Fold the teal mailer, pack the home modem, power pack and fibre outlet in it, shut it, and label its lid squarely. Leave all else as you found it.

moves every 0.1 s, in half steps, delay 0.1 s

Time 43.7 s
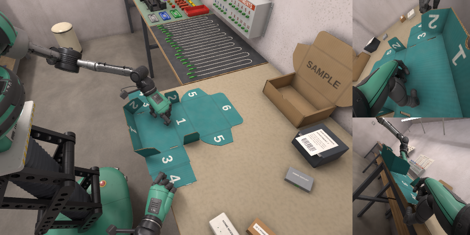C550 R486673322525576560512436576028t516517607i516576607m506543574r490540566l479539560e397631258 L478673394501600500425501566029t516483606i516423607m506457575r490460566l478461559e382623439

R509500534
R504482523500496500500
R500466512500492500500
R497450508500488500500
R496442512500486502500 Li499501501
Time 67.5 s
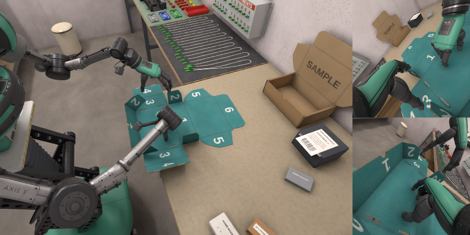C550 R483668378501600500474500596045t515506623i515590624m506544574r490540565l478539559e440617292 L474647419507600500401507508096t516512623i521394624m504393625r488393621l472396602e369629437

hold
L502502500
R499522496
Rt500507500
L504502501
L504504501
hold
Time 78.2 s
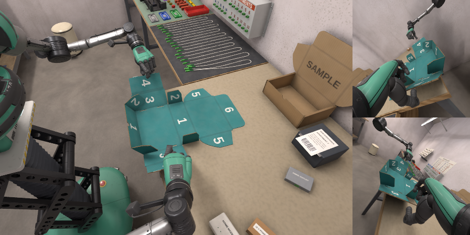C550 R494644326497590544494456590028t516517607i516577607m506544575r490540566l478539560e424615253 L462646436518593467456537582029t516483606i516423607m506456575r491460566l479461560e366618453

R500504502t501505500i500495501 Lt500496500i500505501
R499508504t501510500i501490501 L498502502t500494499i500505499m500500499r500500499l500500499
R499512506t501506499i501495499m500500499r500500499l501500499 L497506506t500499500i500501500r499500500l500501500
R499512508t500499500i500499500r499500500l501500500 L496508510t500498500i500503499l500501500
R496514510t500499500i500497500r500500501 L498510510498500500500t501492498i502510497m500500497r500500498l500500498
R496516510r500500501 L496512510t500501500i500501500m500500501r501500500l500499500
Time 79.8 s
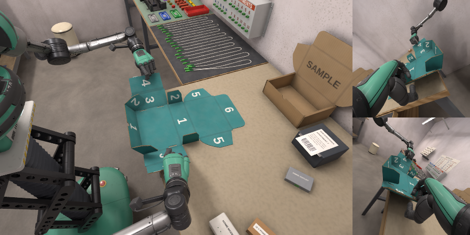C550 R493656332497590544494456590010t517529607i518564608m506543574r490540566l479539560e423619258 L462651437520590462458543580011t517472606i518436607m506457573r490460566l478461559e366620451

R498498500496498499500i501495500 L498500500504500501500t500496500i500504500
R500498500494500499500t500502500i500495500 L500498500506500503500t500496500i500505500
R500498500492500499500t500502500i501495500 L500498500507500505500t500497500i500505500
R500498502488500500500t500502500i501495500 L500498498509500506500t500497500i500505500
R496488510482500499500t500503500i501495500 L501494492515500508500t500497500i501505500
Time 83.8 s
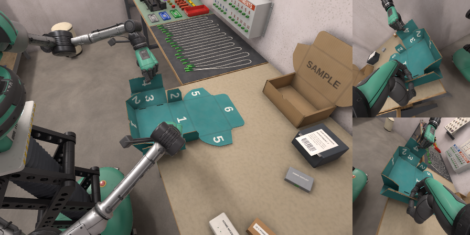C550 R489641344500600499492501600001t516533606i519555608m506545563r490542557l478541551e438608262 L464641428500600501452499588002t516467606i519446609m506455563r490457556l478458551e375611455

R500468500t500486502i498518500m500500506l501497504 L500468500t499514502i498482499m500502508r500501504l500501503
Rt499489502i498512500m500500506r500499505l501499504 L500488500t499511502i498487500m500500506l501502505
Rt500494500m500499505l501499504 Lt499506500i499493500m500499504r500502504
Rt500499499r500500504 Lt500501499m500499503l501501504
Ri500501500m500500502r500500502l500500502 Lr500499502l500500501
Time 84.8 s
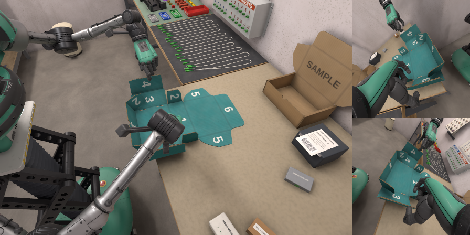C550 R489635344501600497492503600028t516517607i516577608m506544574r490540566l478539559e439606263 L464635428498600503452496588072t517502624i518399625m503431619r488450605l479461587e377609456

Lm501468508r498450517l492437517
Lt499504499i502499500m501483500r501474501l496459497
Lr501490498l499485494
Lm500495499l500495497
hold
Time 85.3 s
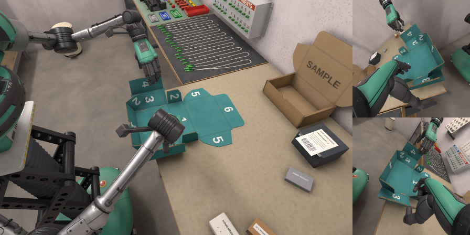C550 R489635344501600497492503600028t516517607i516577608m506544574r490540566l478539559e439606263 L464635428498600503452496588096t515512623i521394624m504395626r487395622l472398603e377609456

Rt501498504i500503506m500500504r500500501
Rt502491512i500512514m499501520r500498512l501498505
Rt501481516i502522515m498522541r498512541l501501526
Rt497477512i504523509m498555544r496540553l497524546
Rt499481504i505514502m499553528r497565539l492559538
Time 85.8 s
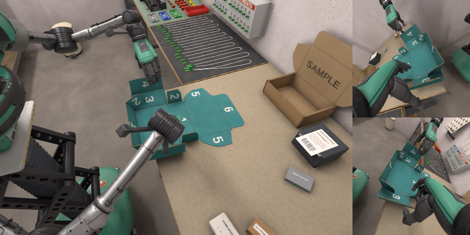C550 R489635344501600497492503600057t517503622i517596624m505554608r489542596l480537577e439606263 L464635428498600503452496588096t515512623i521394624m504394625r487394621l472398604e377609456

Rt499490500m500538509r500548516l492561515
Rt500495499i502501500m500517500r501524501l496536498
Rr501512498l500513495
Ri500504499r500508498
Rl501504498
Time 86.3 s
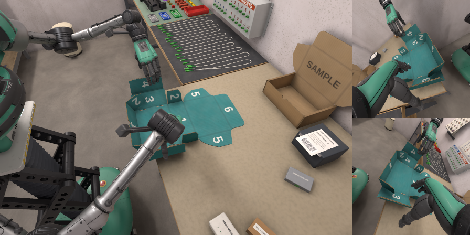C550 R489635344501600497492503600096t515488623i521605624m504606625r488605622l472601604e439606263 L464635428498600503452496588096t515512623i521394624m504394625r487394621l472398604e377609456

Rl500502499e498512510
Re493524519
Rl500501499e493526521
Rl500501500
hold
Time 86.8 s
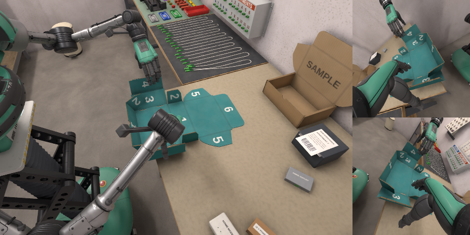C550 R489635344501600497492503600096t515487623i521606624m504606625r488607622l472603602e437610266 L464635428498600503452496588096t515512623i521394624m504394625r487394621l472398604e377609456

R500498500
Rl500501500
hold
Rt500503501i500493501m500497500r500497500l500498501 Lt500498501i500502501m500503500r500504500l500503502
R497500506t500508501i500491501m500492500r500492500l500496502 L502498498502502500500t500492501i500508501m500508500r500510500l500508504
R496500510500502500500t500511501m500489500r500489500l500495502 L505496497t500489501i500511501m500512500r500513500l500510505
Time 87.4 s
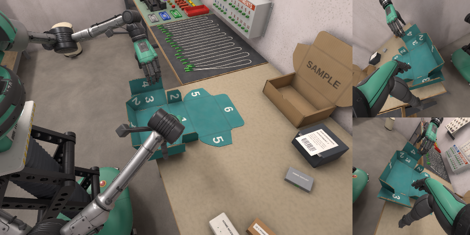C550 R489635344501600497493503600095t515491624i521599625m504602625r488603622l472600605e438610266 L464635428498600504453496588096t515510624i521398625m504397625r487398621l472402606e377609456

R495498515500504500500t500506500i500495500m500495500r500495500l500496502 L505494495504502499500t500487501i500512500m500512500r500513500l500510504
R495498519500504500500t500502500i500499500m499500500r500496500 L505494495504502499500i500511500m500512500r500513500l500510502
R492500527502506500500t500507501i500495501m500498500 L507494493506504499500i500511500m500512500r500513500l500512501
R491500533502506500500t500502500i500499500 L511492492508504499500t500497498i500512500m500512500r500513500l500511500
R490500539502508500500 L516490490512504498500t500492499i500511500m500512500r500512500l500510499
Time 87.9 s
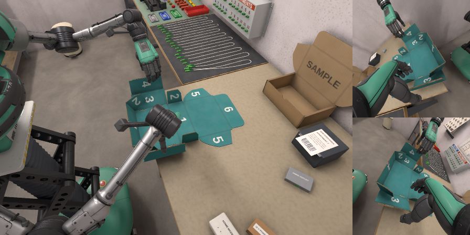C550 R487635349500600497496503600079t515501625i521594626m504596625r488595622l473596607e438612269 L466634427499600508455493589067t515497625i521415626m504415625r488418621l472419610e380608455

R489500543502508500500 L518488489512506498500t500490500i500512500m500512500r500510500l500503500
R487502544502510500500 L520490487512506498500t500488500i500505500m500505500r500505500l500504500
R487500542502510500500 L520490487512506500500t500488500i500506500m500505500r500503500l500503500
R487500542502510500500 L523492485512506500500t500489500m500504500
R489502543502510500500 L527492484512508500500t500492499i500508499m500505499
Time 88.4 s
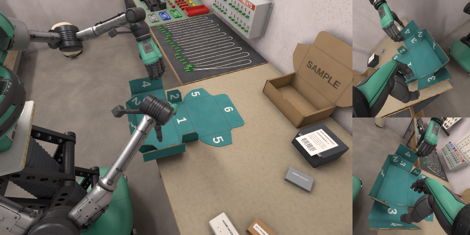C550 R484636361500600499505501600080t515499624i521594625m504595625r488595622l473596607e439614274 L471631424501598520460482590035t515479624i521430626m504429626r488430621l472428609e387605452

R489504543502510500500 L533496485512506500500t500499500i500501500m500502500
R489506541500510500500 L536498488510504502500t500496499i500502499m500501499
R490514537500510498500 L538500492t499500500i500498500m500499500
R491522531500510498500 L539504496500502502500
R490532527500508500500 L537510498495500505500
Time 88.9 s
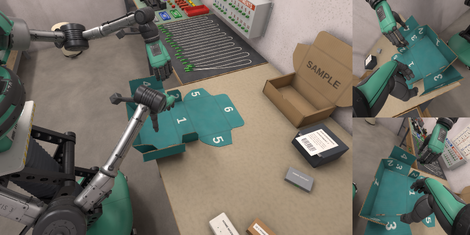C550 R482638370500600499513501599080t515499624i521594625m504595625r488595622l473596607e439616280 L480631422500597526463476590029t515475624i521432625m504431625r488430621l472428609e397602447

R492536525502508500500 L535516500492498509500
R492540523500508500500 L534518502492496509500
R493540519500508500500 L532520503490496509500
R493540517500506500500 L528522503490498511500
R493542515500506500500 L526524504490498511500
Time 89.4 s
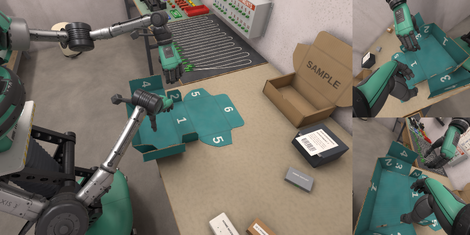C550 R480648376500600499520501598080t515499624i521594625m504595625r488595622l473596607e436620283 L488636422492598519463480591030t515476624i521431625m504431625r488430621l472428609e406597439

R496542512 L524528502492498509500
R496542510500504498500 L522530504493498507500
R497544508 L516530501495498505500
R497544506 L510528502
R499546504 L502534500
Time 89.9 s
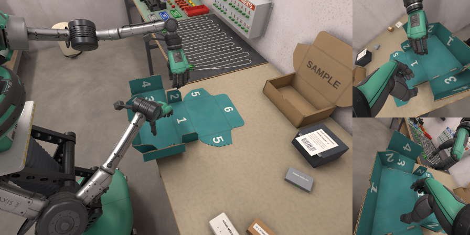C550 R479660379500600499523501597080t515499624i521594625m504595625r488595622l473596607e433623285 L493644422484598512463483591030t515476624i521431625m504431625r488430621l472428609e413591430

R500548502 L500540502500500500500
R498544500 L500546500
R500534498 L502544500
R500524498 L500540500
R498522498500502502500 L500534502
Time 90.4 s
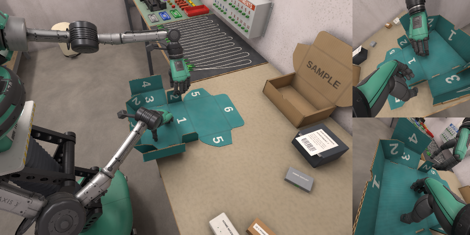C550 R479668380501600500523500597079t515499624i521594625m505593624r488595622l473596607e431625285 L493654422484598512463483591030t515476624i521431625m504431625r488430621l472428609e415592426

R498522498 L502520500
Rm499502501 L504508501
R499522496498500502500t501501501
Lt500498500i500502500m500502500r500502500l500503500
R499522494t501502501m499503502 Lt500496500i500504500m500504500r500504500l500505500
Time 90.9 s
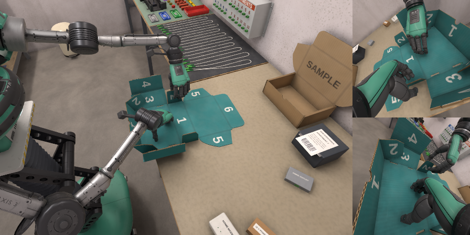C550 R479668380501600500524500597080t514498624i521594625m504592624r488595622l473596607e431625285 L493657422484598512463483591028t515475624i521432625m504432625r488431621l472430609e416591424

Rm499504502 Lm500504500r500504500l500505500
Lt500497500i500504500m500504500r500504500l500505500
Rt501502500 Lt500497500i500504500m500504500r500504500l500505500
Rm499505501 Lt500497500i500504500m500504500r500504500l500505500
Lt500497500i500504500m500504500r500504500l501505500
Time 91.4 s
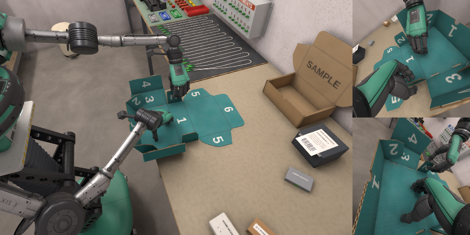C550 R479668380501600501524499597079t514499624i521594625m504593625r488595622l473596607e431625285 L493657422484598512463483591017t515470624i521438625m504438625r488437621l472437609e416591425

Rt502502500 Lt500497500i500504500m500504500r500504500l501505500
R501522496m499505501 Lt500497500i500504500m500504500r500504500l500505500
Rm499506501 Lt500496500i500504500m500505500r500504500l500505500
Rt502502501 Lt500496500i500505500m500505500r500504500l500505500
Rm499506502 Lt500496500i500505500m500505500r500504500
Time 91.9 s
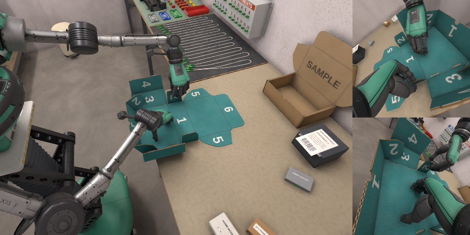C550 R479668380501600501524499597079t515499624i521594625m504593625r488595622l473596607e431625285 L493657422484598512463483591006t515465624i521444625m504444625r488443621l472445609e416591425

Lt500496500i500505500m500505500r500504500
Lt501494498i500503499m500501499r500506500l500502500
Rm498507501 Lt503478491i499510495m500505497r500503499l500502500
Lt505465481i498516491m500508494r501505498
Lt505462478i498517490m501510494r501507497
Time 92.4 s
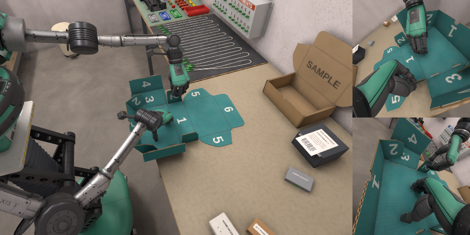C550 R479668380501600501524499597079t515499625i521594625m504593626r488595622l473596607e431625285 L493657422484598512463483591000t515462623i523450624m504446625r487445622l472448609e416591425

Rm498508501 L500500502505500497500t506463479i497518491m501511494r501507497l500501500
L492498499510502489500t505464480
L480496497515504482500i497518491r501508496l500501500
L471494493520504477500e426562571
Rm498506500 L465498490522506475500
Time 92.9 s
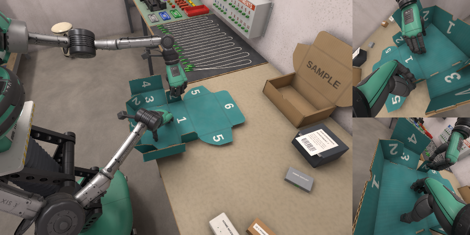C550 R479668380501600501524499597081t515499625i521594625m504596626r488595622l473596607e431625285 L489656421499597524463477590000t515461623i521449624m504447625r487446621l472450609e404604436

L465502490524508476500
Ri500499500m499504500 L467506491523508473500
Rt500506500i500497500m500498500 L467508491521508473500t506464480i499519490r501504498
Rt499511501i500494501m500495501 L463514490518508475500
Rt499515501i500494501m500493501 L463520490513508480500
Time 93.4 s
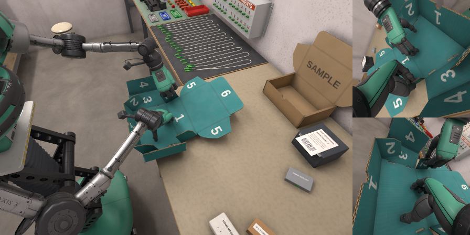C550 R479668380500600501524499597082t516499624i521592626m504599625r488595622l473596607e431625285 L482655419524589539463471588000t514461623i520449625m504448624r487450620l472450609e388611447

Rt499513501i500496501 L463526492508506485500
Rt499510501m500494501 L464532494503504492500i499520489m500508496r501500500
Rt499507500i500499500m500496500 L466540497500502500500
R501520496t499504500i501500500 L470546497497500506500
R501502496t500502500i500501500 L474554500t506463479i498519490
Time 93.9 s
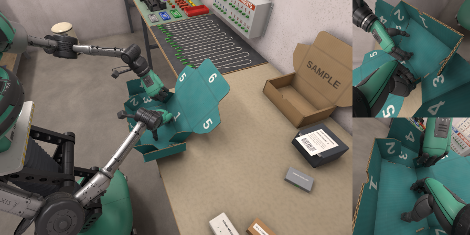C550 R479668380500600500524500597075t515503625i521591626m504596625r488595622l473596607e431625285 L476657416532586540463472589000t515462623i521449624m503450623r489450619l472450609e378614451

R500478498t500501500i500501500 L477558502497498508500
R500444500500504500500t500497500i500502500m500499500r500501500l500501500 L485558508497498508500
R498414498500512500500t500494500i500505500m500503500r500503500l500502499 L494554511497498508500
R492402487500524500500t500492499i500506499m500504500r500504500l500503499 L499542506
R484400473500532498500 L497530504497498506500
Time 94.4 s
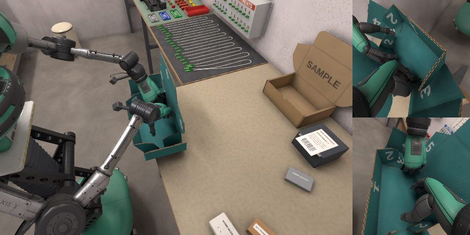C550 R477653378500600500532500595082t515499625i521596626m504597625r488598622l472598606e433623283 L472665415529588537463474589000t518462623i521449624m503450622r489450619l472450609e375616451

R477416452504536490500t500496500 L497532506
R478432434505534483500i500501500 L499532506
R481448416507532479500
R489460405507530479500
R501478395509526481500
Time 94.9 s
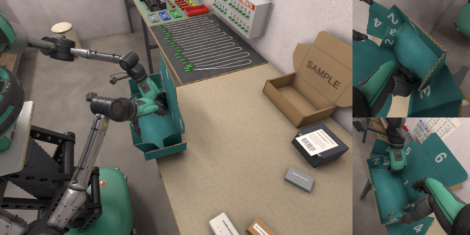C550 R472634357518598505559486579088t515495625i521598625m504598625r488599622l473597606e425621264 L472665415529588536463475589000t517462623i521450624m503451622r489450619l472450609e375616450

R512494388509522483500
R523506386508516487500
R528512389510512489500
R527518399512512490500e426422409
R517522418512514488500e423448439
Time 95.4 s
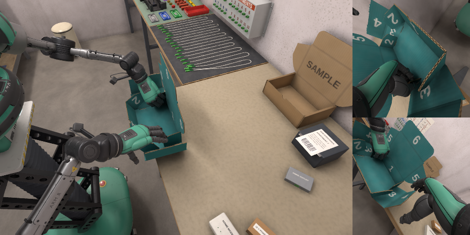C550 R477636330531595512567470568088t515495625i521598625m504598625r488599622l473597606e407606236 L472665415529588537463475589000t517462623i521450624m503451622r489450619l472450609e375616451

R504532450510522487500
R493540481510528485500
R486544500509534483500
R483548507509536483500
R482548513508536485500
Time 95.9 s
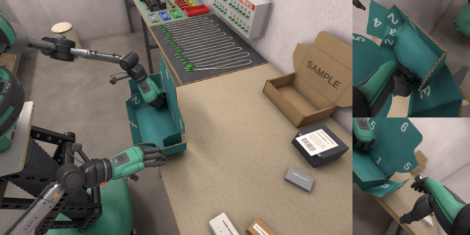C550 R474645326546588511576454546088t515495625i521598625m504598625r488599622l473597606e383619242 L472665415529588537463475589000t517462623i521450624m503451622r489450619l472450609e375617451

R481548515508534487500
R485540516506528489500
R490528515503520492500
R496516510501512496500
hold
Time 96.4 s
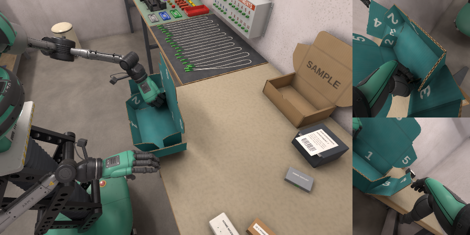C550 R470652328554584505580447529088t515495625i521598625m504598625r488599622l473597606e363631262 L472665415529588536463475590000t517462623i521450624m503451622r489450619l472450609e375617451

hold
hold
hold
hold
R508502503
R510504504
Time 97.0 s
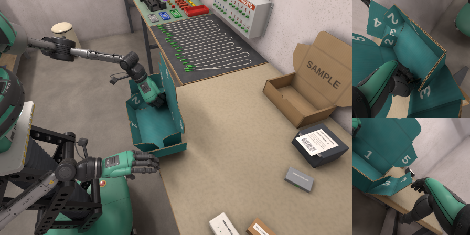C550 R471653328554584505580447529088t515495625i521598625m504598625r488599622l473597606e363631262 L472665415529588537463475589000t517462623i521450624m503451622r489450619l472450609e375617451

hold
hold
R504500503
R500498512501506496500
R498496524501512492500e472512550
R493494543502518486500e471516566
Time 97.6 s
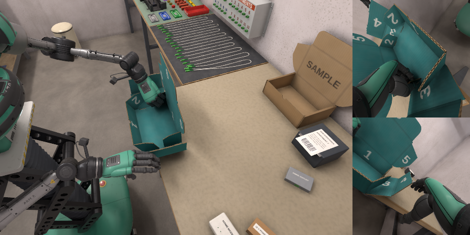C550 R471652330557582503579445525088t515495625i521598625m504598625r488599622l473597606e360632267 L472665415529588537463475589000t517462623i521450624m503451622r489450619l472450609e375617451

R490488559503520482500e486516563
R487490569503516484500e507518546
R488490571504508488500e531518521
R491498569503494496500e544516501
R493502570500480502500e541512495
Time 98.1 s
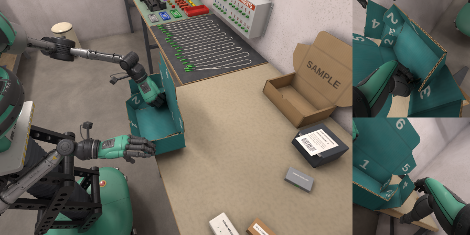C550 R467649346566575500574435516088t515495625i520599625m504598625r488599622l473597606e363637276 L472665415529588537463475589000t517462623i521450624m503451622r489450619l472450609e375616450

R498504562496472510500i501499501e539510494
R505502558495468515500e547510496
R523500548490474525500i502499500e568516507
R536502540487482530500e585518526
R545502536484486534500
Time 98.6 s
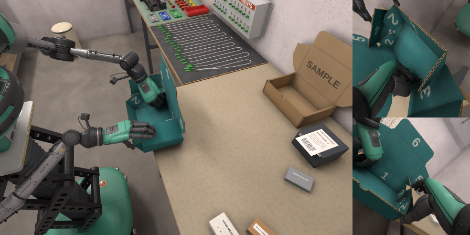C550 R469650359552585508578449535089t514494624i521597625m504598625r488599622l473597606e378640278 L472665415529588537463475589000t517462623i521450624m503451622r489450619l472450609e375616450

R544506531484486536500
R537510524484488536500t502504500e592502533
R526512516482490536500t502505501i500498500m500499500r500497500l500499500
R519510509480490535500t501510502i499496501m500498500r500493500l500496502e574492530
R513504506480490535500t501514503i499494501m500497500e580484521
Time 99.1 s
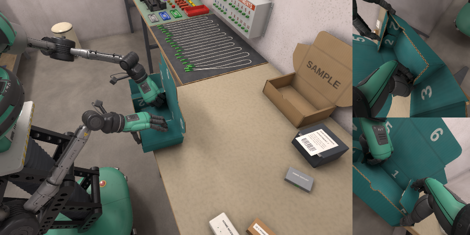C550 R474652364527596499584477548090t515492623i522597625m504598625r488597622l473595607e399641287 L472665415529588537463475589000t517462623i521450624m503451622r489450619l472450609e375617450

R512494502480488533500t500512502e578480519
R511490496481484531500t500511502
R511492492484476524500t499516501i500491501m500497500 L497530506
R512500490490468515500t500508500i500494500r500498500l500499500
R514504488494462509500m500497500r500504500l500503499
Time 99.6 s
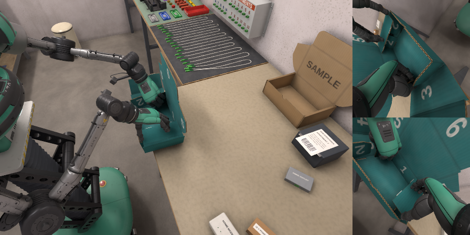C550 R475649363505599486577505563070t515508626i520593626m504594625r488592622l473593608e413636290 L472665415529588536463475589000t517462623i521450624m503451622r489450619l472450609e375616450

R514506486499462506500t500490498i501501499m500501500r500502500l500503499
R516506488499462506500i501502500m500501500r500502500
R518506491499462504500
R519506493499460504500
R517508495499460504500t500501500i501498500m500499500r500499500l500499501
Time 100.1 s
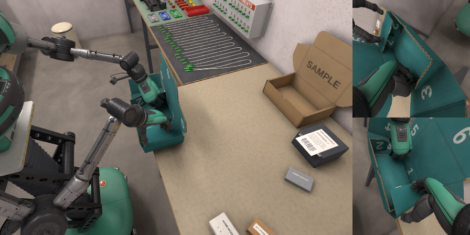C550 R478649360507599487551508586079t515500624i521595625m504594625r488594622l473596607e419633284 L472665415529588537463475589000t517462623i521450624m503451622r489450619l472450609e375616450

R517508497499462504500i501497500
R515508496501462504500i501496500
R515508496503462505500
R515510496505462505500
R517512497509462506500i501497501
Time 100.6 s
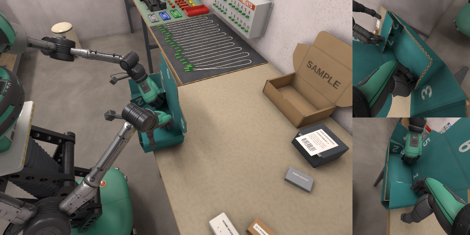C550 R482649359508599493515506599076t515501624i521593625m504592625r488593622l473594607e424630282 L472665415529588537463475589000t517462623i521450624m503451622r489450619l472450609e375616450

R517514497511462508500t500501500i501496501m500499500r500498500l500499501
R516516499513464508500m501499501
R514518500515466508500t500502500i500496500m500497500r500498500l500498501
R512520500517466509500t500506500i499498500m500499500r500498500
R510520502519470509500t500511500i499496500m500498500r500498500l500499500
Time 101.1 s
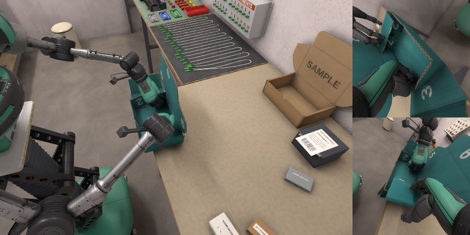C550 R484651359503600507486494599072t515503624i521590626m503590625r488591622l473592608e428627283 L472665415529588537463475589000t517462623i521450624m503451622r489450619l472450609e375616450

R510522504520476511500t500515500i500493500m501496500
R507522505520482511500t500501500i500498500m501497501r500498500l500498501
R503522507513490508500i500497500m501497501r500496500l500497501
R500518510505496505500t500496500i500498500m501497501r500498500l500495501
R498518512501500504500t500503500i500499500m500500501r500496500
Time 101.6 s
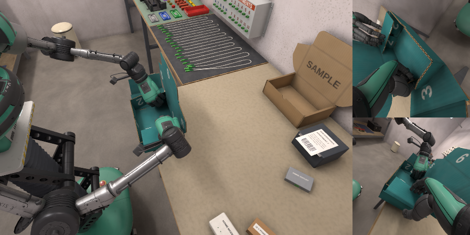C550 R485653361493597524470475592060t515510624i521585625m504585624r488587622l473587609e430626286 L472665415529588537463475589000t517462623i521450624m503451622r489450619l472450609e375616450

R497516516498500502500t500512500i500496500m500499501r500494500l500496500
R495518519488500498500t501524496i500489499m500496500
R496520524475502494500t501526495i500487499m500494500r500496500l500497500
R496526522467502493500t503536489i500482497m500491499
R497530520465502490500t503536489i500483498
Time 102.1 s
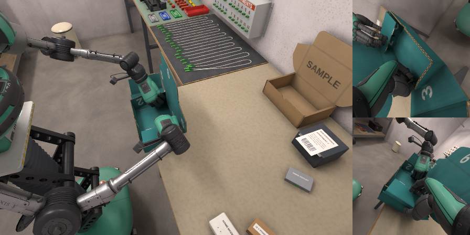C550 R484655363496599515470484594043t515520624i521577625m504580624r488581622l473583610e431625288 L473665415529588537463475589000t517462623i521450624m503451622r489450619l472450609e375616450

R497532516473500494500t503528491i500489498
R498540512479500494500t502524493i500492499m500499500
R498548510482500497500t502522494i500494500m500501501
R499554506486502498500t501517496i500497501m500503501
R499554504488502500500t501517496
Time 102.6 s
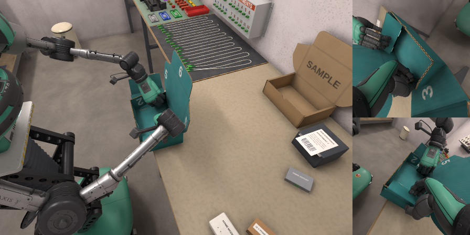C550 R484657364502600498470502595035t516525623i521574624m504576624r488580622l473582610e433624290 L473665415529588537462475589000t517462623i521450624m503451622r489450619l472450609e375616450

R500548502
R502530502496500499500t502522493i500487497m500491499r500496500l500496500
R502518502502500500500t502522493i499488497m500490499r500490500l500491500
R502516500508500503500t502522493i499488497m500491499l500491500
R502516500513502506500t502523492i499487497m500494499r500493500l500493500
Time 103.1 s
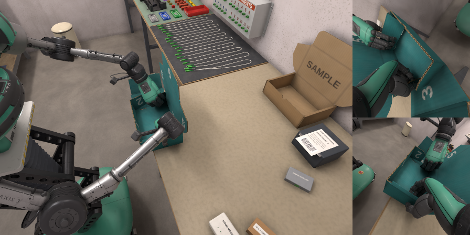C550 R484663362501600497469503595021t515533622i521569624m504570624r488572622l473574610e432625290 L472665415529588537463475589000t517462623i521450624m503451622r489450619l472450609e375616450

R502516498515502507500t503523492i500486497r500496500
R502516498517502507500t503524491i500485496m501494498l500497500
R502516498515500507500m501494498
R502516500511500506500t503522491i499484495m501493498r500494498
R502516500510502504500t503522491i499483495m500492498
